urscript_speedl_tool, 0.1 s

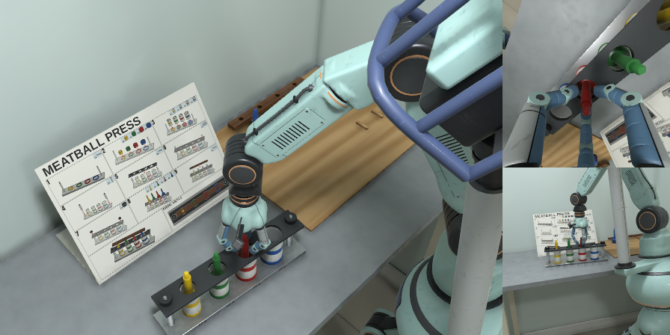R -18 1005 733, 0 100 0, -79 0 61, 27, tips 0 -22 147, 19 11 146, -18 10 146. Base. Camera 1128, 0 73 69, 100 0 0

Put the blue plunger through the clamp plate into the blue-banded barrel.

speedl(in_tool([0.000, 0.000, -0.101, 0.00, 0.00, 0.00]), a=5)
rq_move(206)
set_thumb([0.000, 0.000, 0.000])
set_index([0.000, 0.000, 0.000])
set_middle([0.000, 0.000, 0.000])
set_base([0.000, 0.000, 0.00])
